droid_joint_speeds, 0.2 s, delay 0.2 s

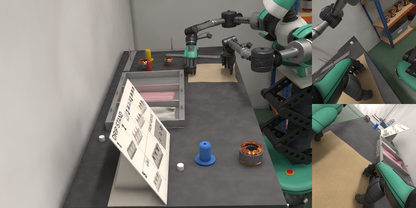R joints 96 59 -81 96 110 -62 -42, 555 -174 20, 0 1 -100, 28 96 1, 62, tips 15 9 124, 21 85 125, 4 85 125, -13 86 122, -28 88 109. L joints 107 23 -94 112 104 -51 -23, 357 -117 20, 0 -2 -100, 28 96 -2, 63, tips 15 -8 124, 21 -86 125, 4 -86 125, -13 -87 122, -27 -88 109. Torso joints 143. Base. Camera 994 1748 845, -10 -88 -46, -99 14 -7

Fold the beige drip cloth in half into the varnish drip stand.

[-0.03, 0.01, -0.01, 0.01, -0.01, 0.03, -0.01, 0.36, 0.000, 0.000, 0.000, 0.000, 0.000, 0.000, 0.000, 0.000, 0.000, 0.000, 0.000, 0.000, 0.000, 0.000, 0.000, -0.02, -0.02, -0.02, -0.01, -0.03, 0.02, 0.00, 0.35, 0.000, 0.000, 0.000, 0.000, 0.000, 0.000, 0.000, 0.000, 0.000, 0.000, 0.000, 0.000, 0.000, 0.000, 0.000, 0.000, 0.000, 0.000, 0.00]
